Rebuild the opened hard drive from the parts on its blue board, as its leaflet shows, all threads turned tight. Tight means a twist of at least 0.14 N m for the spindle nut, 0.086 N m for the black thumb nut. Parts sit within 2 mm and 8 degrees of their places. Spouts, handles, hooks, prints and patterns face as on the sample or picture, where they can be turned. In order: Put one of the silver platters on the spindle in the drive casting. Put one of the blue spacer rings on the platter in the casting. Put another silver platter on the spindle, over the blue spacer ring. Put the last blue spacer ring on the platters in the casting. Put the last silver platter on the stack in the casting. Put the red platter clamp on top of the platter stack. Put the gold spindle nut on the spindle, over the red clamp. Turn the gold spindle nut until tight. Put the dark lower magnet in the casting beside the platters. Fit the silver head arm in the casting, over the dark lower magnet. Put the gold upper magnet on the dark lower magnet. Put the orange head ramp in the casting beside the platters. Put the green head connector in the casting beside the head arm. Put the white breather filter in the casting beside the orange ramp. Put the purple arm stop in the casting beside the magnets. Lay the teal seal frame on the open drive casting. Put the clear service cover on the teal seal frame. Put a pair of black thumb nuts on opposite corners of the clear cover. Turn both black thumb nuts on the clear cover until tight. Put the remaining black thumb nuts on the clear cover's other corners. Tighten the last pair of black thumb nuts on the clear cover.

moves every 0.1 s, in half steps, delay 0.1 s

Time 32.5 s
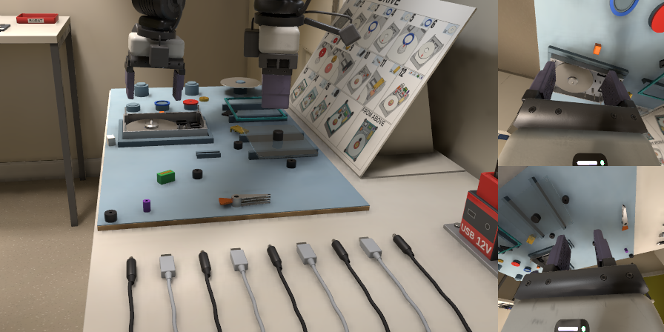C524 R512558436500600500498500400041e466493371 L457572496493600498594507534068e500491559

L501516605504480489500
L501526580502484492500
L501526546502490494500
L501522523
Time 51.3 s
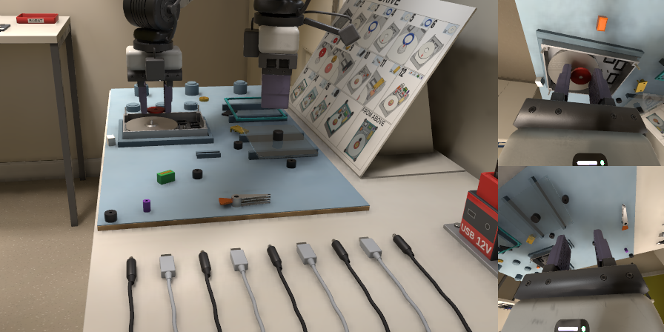C524 R512558436500600500498500400041e466493371 L459577478500600500598500521032e497497541

L497504491
hold
hold
hold
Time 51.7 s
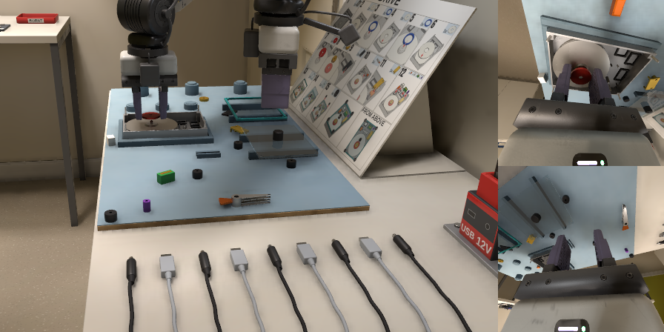C524 R512558436500600500498500400041e466493371 L458578476500600500598500521032e496497540

L501504502
L501508502
L500510500
L498508499
L500508500
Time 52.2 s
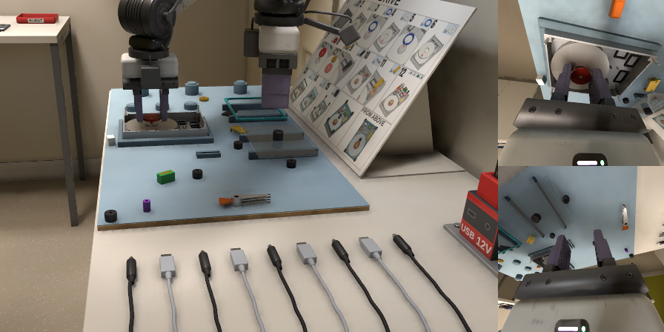C524 R512558436500600500498500400041e466493371 L458580476500600500598500521032e496497539

L502508501
L500508500
L500508500
L500506500
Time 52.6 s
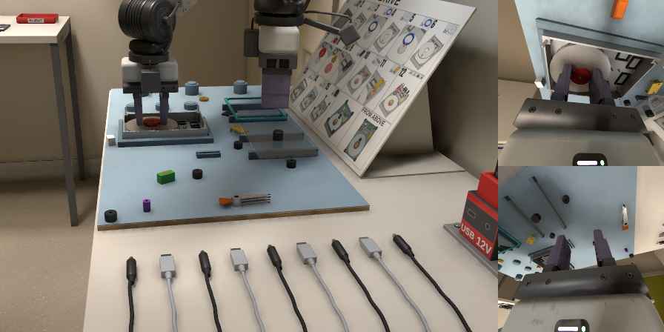C524 R512558436500600500498500400041e466493371 L458581476500600500598500521032e496498539

hold
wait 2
L500500500500500500510
L500500500500500500508
hold
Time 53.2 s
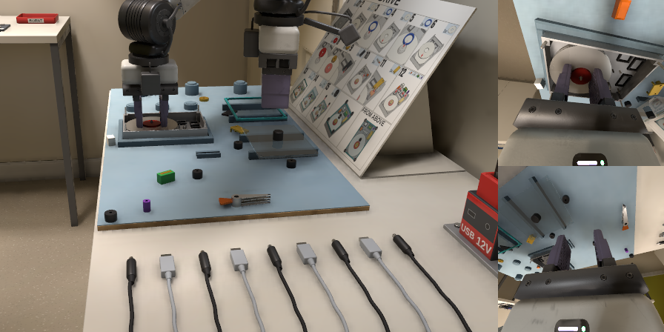C524 R512558436500600500498500400041e466493371 L458582476500600500598500521034e495498538

hold
hold
hold
L501492502500498500500
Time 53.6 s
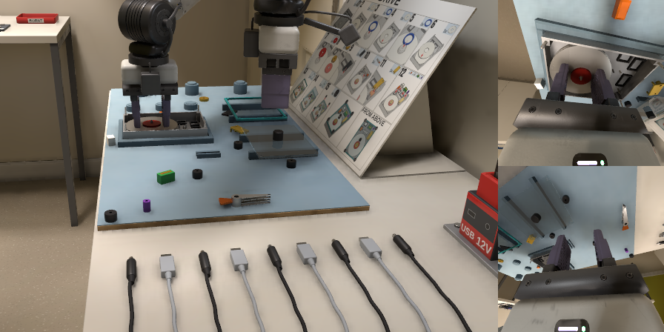C524 R512558436500600500498500400041e466493371 L458582476500600500598500521040e495498538

L502480507500494500500
L509476526500478500500
L518478551500452500500
L525484577500432500500
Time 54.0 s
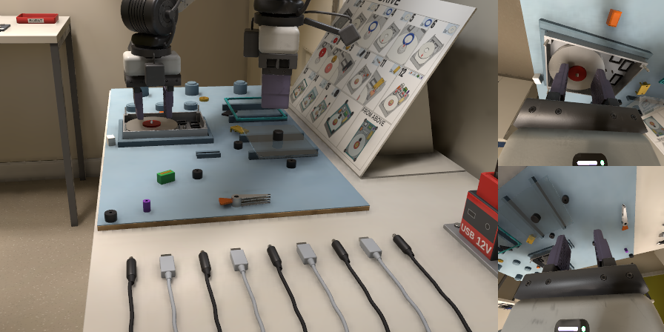C524 R512558436500600500498500400041e466493371 L460577482500600500592500538040e495496547

L529492588500420500500
L531498591500416500500
L533500592500414500500
L530504593500414500500
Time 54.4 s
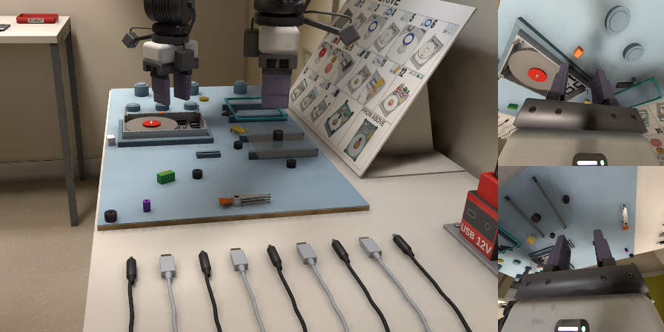C524 R512558436500600500498500400041e466493371 L467576501500600500553500585040e488488568

L532506593500414500500
L530508593500414500500
L532510593501414498500
L529512584501422498500
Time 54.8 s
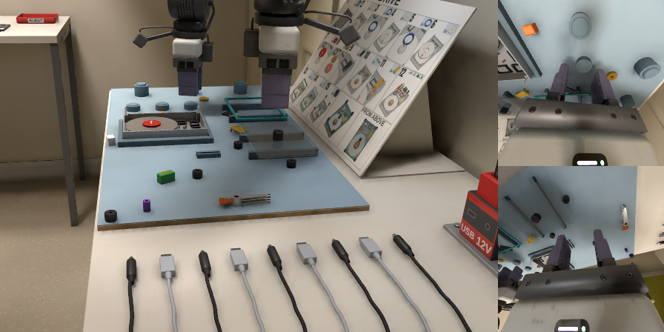C524 R512558436500600500498500400041e466493371 L474578521500600500492500600040e481479583

L525512570500436500500
L518512550500454500500
L510510530500472500500
L504506514500486500500
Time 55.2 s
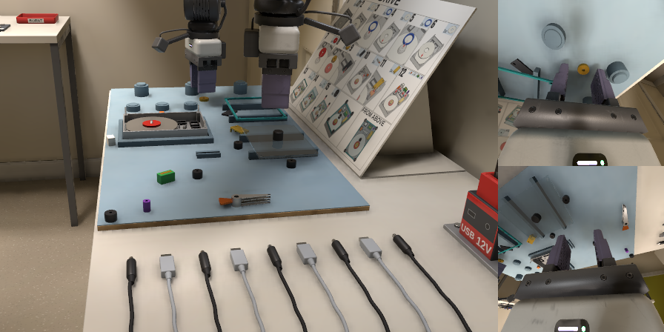C524 R512558436500600500498500400041e466493371 L478580533500600500457500590040e478474588

hold
L500502500
L499502498500500500500
hold
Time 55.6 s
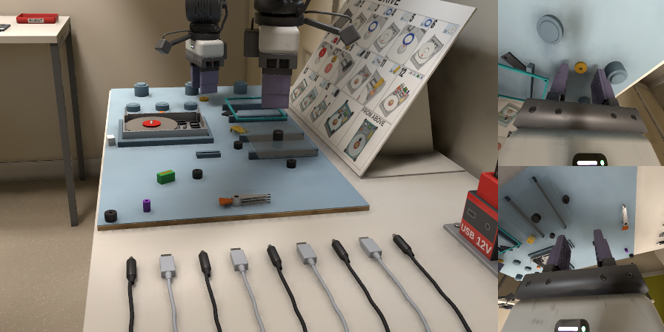C524 R512558436500600500498500400041e466493371 L478581533500600500455500589040e478474588

L500502500500484500492
L500508500500456500500
L498514499500452500500
L499520498500474500500
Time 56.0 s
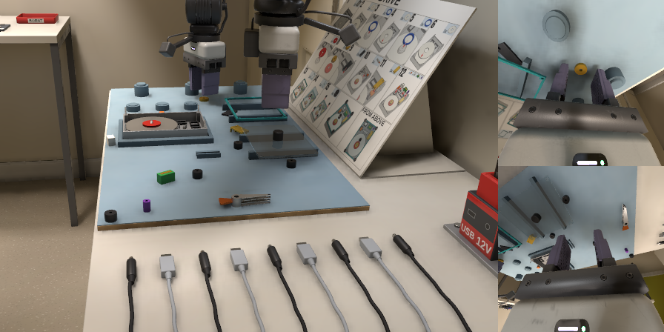C524 R512558436500600500498500400041e466493371 L478583533500600500435500576039e474475587

L502520501
L500516500
L500512500
hold
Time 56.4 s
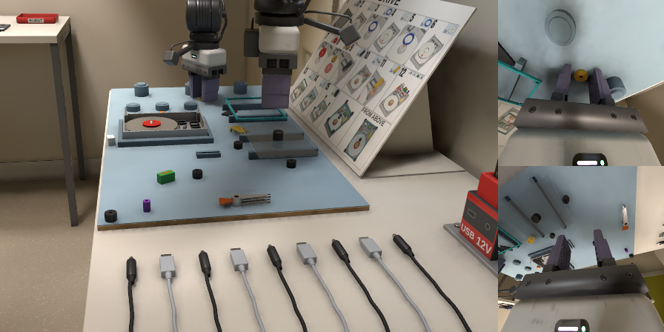C524 R512558436500600500498500400041e466493371 L478586533500600500433500574032e474477585

hold
hold
L500500500500500500468
L500500500
hold
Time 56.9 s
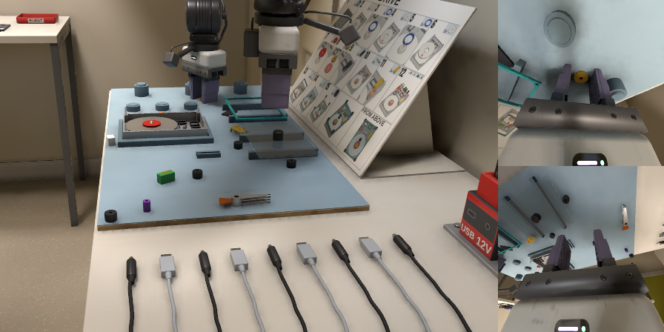C524 R512558436500600500498500400041e466493371 L478586533500600500433500574031e474477585

hold
hold
hold
L500498500
L499486498500498500500
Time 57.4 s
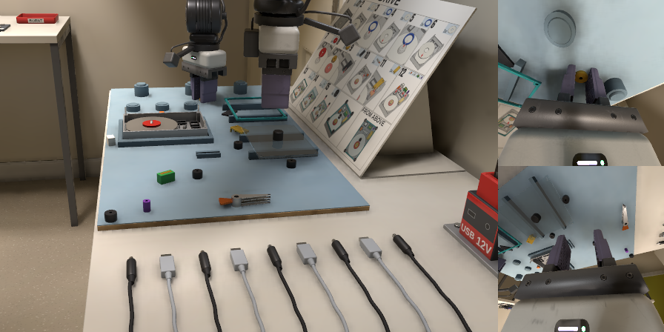C524 R512558436500600500498500400041e466493371 L478586533500600500433500574020e474477585

L497472491500490500500
L488464471500468500500
L480466448500446500500
L476474428500428500500
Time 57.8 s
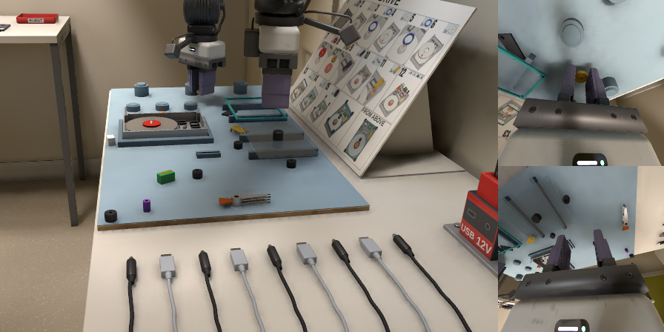C524 R512558436500600500498500400041e466493371 L476579527500600500418500558020e469476585

L474480421500420500500
L474486421500416500500
L472490420500416500500
L472494420500416500500
